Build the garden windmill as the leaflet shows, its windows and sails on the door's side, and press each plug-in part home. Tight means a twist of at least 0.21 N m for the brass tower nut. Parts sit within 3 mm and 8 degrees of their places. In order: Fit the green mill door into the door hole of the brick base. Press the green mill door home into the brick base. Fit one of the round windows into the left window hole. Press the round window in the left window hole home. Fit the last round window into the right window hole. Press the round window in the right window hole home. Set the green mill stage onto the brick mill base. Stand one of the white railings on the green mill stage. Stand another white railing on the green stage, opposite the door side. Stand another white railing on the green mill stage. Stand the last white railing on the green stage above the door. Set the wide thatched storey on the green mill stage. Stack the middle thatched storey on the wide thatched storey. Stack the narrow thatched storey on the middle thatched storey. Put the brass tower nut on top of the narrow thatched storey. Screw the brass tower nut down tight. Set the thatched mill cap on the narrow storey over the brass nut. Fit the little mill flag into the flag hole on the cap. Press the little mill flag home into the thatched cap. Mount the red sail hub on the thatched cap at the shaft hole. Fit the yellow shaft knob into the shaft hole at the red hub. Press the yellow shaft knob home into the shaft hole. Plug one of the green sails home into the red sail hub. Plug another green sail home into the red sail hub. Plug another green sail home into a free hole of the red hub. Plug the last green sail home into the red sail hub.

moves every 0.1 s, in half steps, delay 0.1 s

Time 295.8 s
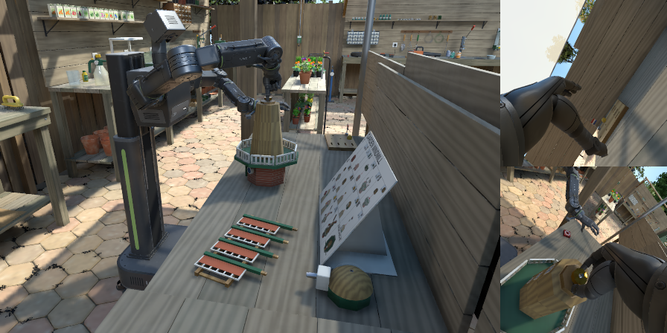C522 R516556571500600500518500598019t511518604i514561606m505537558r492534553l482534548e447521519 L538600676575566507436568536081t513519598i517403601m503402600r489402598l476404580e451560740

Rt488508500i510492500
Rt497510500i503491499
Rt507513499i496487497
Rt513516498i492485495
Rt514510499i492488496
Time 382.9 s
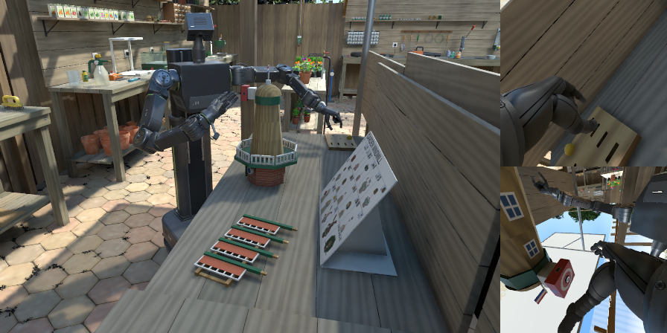C522 R483558578572432487519502598080t513469589i518610590m503611591r490611588l474606569e386609598 L611613669531594488417533545024t513486605i513435605m506463562r492466556l482467550e547556750

L597528600509462534500
L598528598509462534500
L589526590508464532500
L575522576507470526500e531496439
Re502498501 L548512551503480517500e523494450
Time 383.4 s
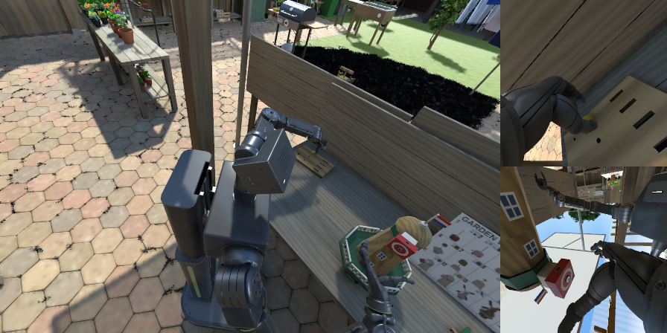C547 R622649304556432547437502578080t513469589i518610590m503611591r490611588l474606569e544700243 L631711490506600504422508438024t513486605i513435605m506463562r492466556l482467550e538646462

L496504535
L497498512
hold
hold
hold
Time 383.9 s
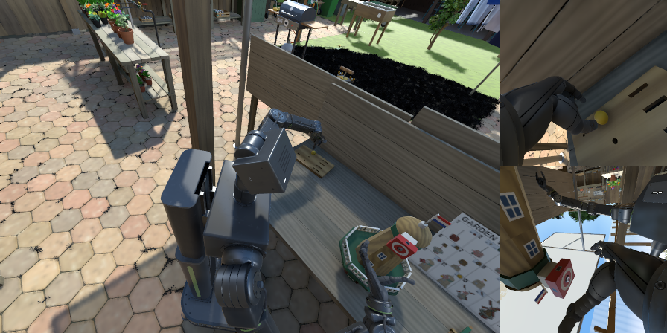C547 R622649304556432547437502578080t513469589i518610590m503611591r490611588l474606569e544700243 L630713499500600500427500432024t513486605i513435605m506463562r492466556l482467550e544646460

hold
hold
hold
hold
hold
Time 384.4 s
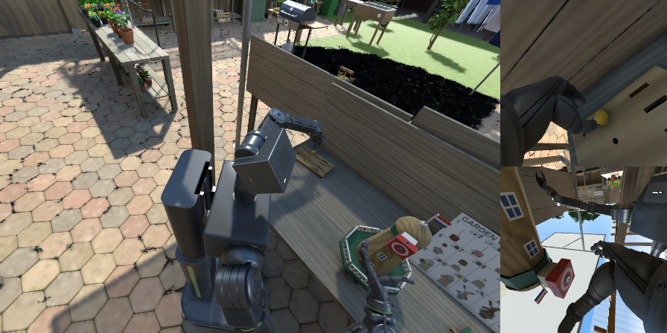C547 R622649304556432547437502578080t513469589i518610590m503611591r490611588l474606569e544700243 L630713499500600500427500432024t513486605i513435605m506463562r492466556l482467550e544646460

hold
hold
L498516498
L498534496
L498548496500498500500
